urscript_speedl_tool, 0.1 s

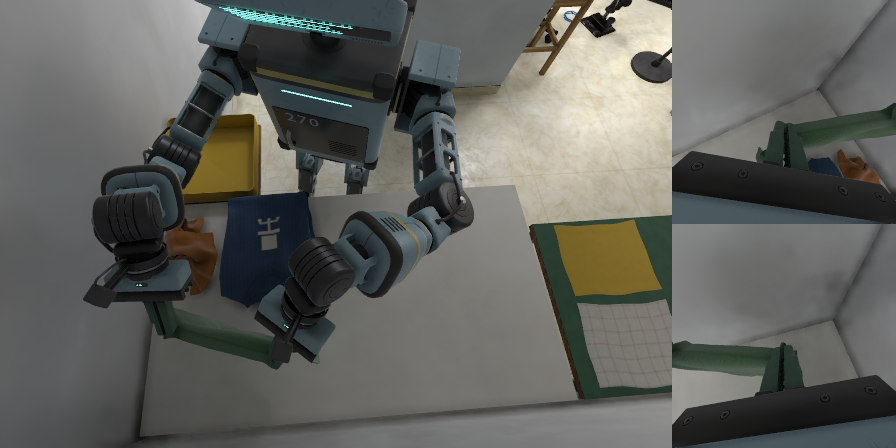R -287 593 35, 2 74 -67, -100 0 -3, 4. L -95 594 -16, -38 75 -55, -82 0 58, 4. Base. Camera 1114, 1 94 35, 100 -1 0

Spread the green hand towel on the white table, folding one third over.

speedl(in_tool([0.000, 0.000, 0.000, 0.00, 0.00, 0.00]), a=5) # right
rq_move(255) # right
speedl(in_tool([0.000, 0.000, 0.000, 0.00, 0.00, 0.00]), a=5) # left
rq_move(247) # left
set_base([0.000, 0.000, 0.00])
